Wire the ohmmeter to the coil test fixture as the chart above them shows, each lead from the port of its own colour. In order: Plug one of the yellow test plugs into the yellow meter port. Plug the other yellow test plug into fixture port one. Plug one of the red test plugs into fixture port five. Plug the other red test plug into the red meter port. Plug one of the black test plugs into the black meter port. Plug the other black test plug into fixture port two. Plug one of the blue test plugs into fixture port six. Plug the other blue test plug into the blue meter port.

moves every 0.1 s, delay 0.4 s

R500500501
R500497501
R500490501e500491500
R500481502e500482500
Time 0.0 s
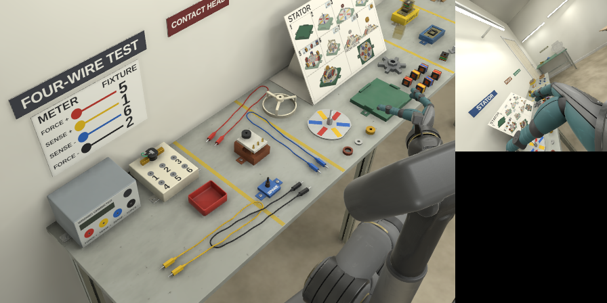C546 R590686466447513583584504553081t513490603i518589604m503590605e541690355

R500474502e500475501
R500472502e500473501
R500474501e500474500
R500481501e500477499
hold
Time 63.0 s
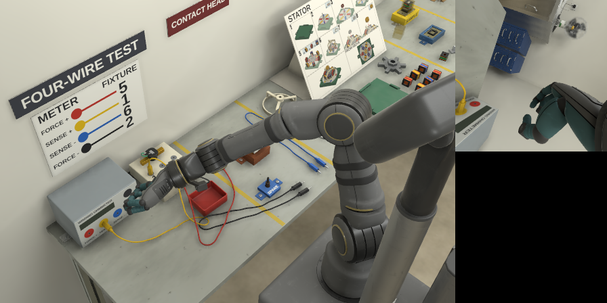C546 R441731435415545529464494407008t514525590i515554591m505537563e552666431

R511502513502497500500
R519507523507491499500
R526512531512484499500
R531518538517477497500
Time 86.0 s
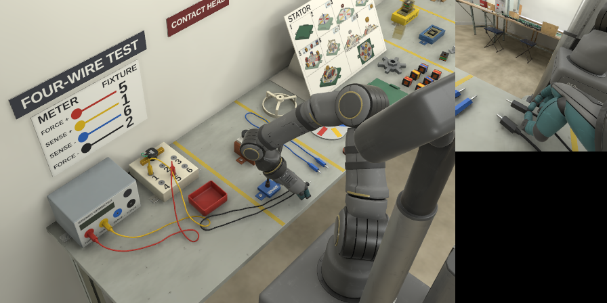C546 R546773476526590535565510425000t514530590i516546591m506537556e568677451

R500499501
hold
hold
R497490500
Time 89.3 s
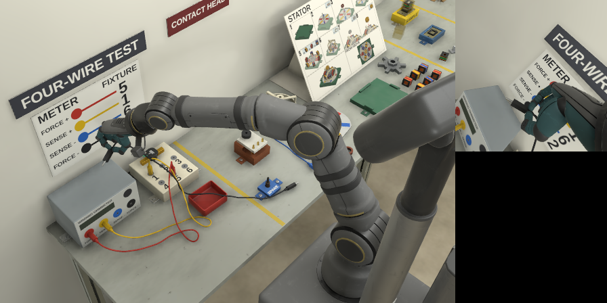C546 R430720461478597506414478545000t514531590i516545591m506538554e538669425

R504515490491535509500e488504477
R508519490491538510500e487506478
R513525489491543510500
R517530487491546511500
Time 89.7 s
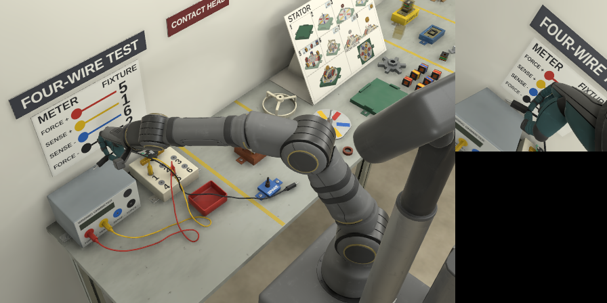C546 R428723459472596506436476573000t515530590i516546592m506537555e534669416

R522537485490549511500
R527543485491551510500t500503499i500497499
R531552487491553509500t500504498m500500499
R532560489492553507500i501496498
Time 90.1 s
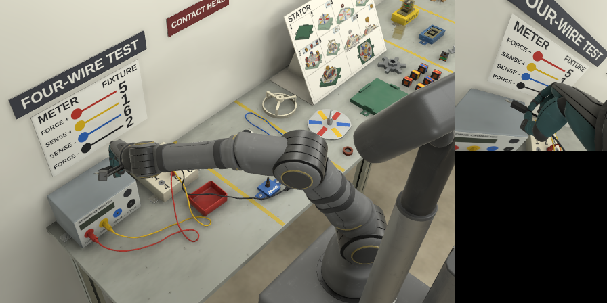C546 R431730455465593510477481595000t515530590i516546592m506537557e530671408

R527567494493549505500t501505498m500501498
R520569499494543503500
R510561505495532502500m500501498
R502548507497522501500
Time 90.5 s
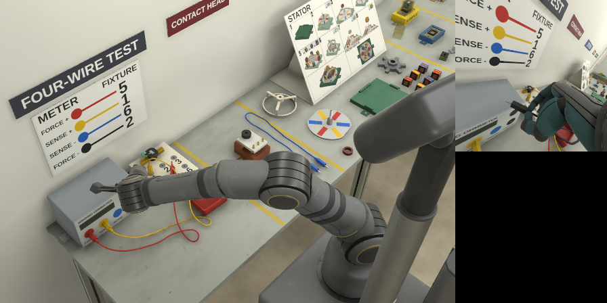C546 R440745451464590522535492593000t514531590i516546592m506537556e523676401

R499531507498512500500t500503498
R498518505499506500500t500502499i500497499m500499501
Rm500499502
Rm500499503
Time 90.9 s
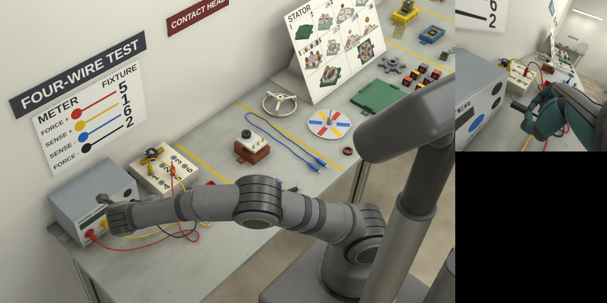C546 R446768451473591532576499565000t515531590i516546592m506538554e509694401

Rt500503499
hold
hold
R499499502501497502500
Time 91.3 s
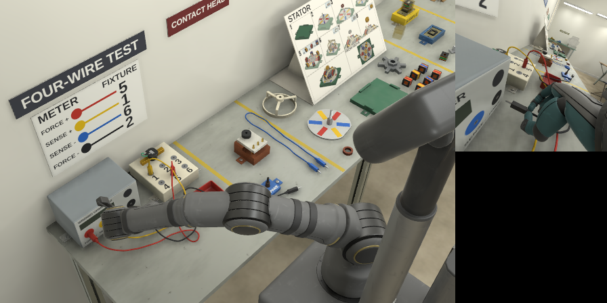C546 R445773452475591533579500561000t514530591i516545592m506537556e507699403

R498499503503495503500
R498499504504493504500
R498499504505493504500
R497499505503494504500
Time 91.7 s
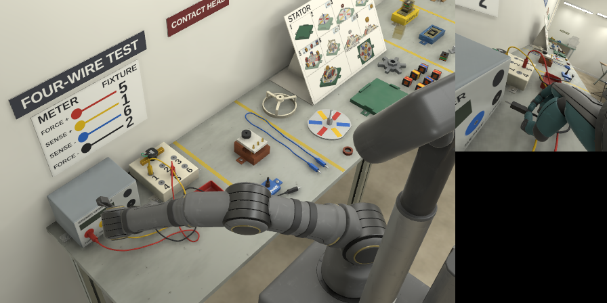C546 R445773452475591533579500561000t514530591i516545592m506537557e507699403

R496499505
R496499506
R496499505500500500500
R497499505
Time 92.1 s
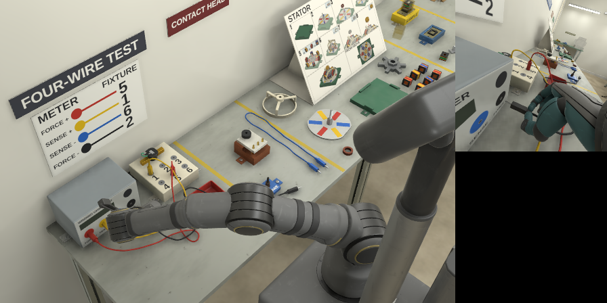C546 R444773453469588535574500567000t514530591i516545592m506537557e508696401

R498500504
R498500503
hold
hold
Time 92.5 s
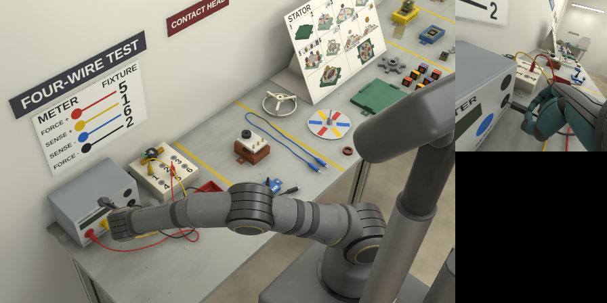C546 R442773455467588535573501568000t514530591i516545592m506537557e508696401

Rt501504498i501497498
Ri501496498
Rm500501499
R499499502t501508496i501492495
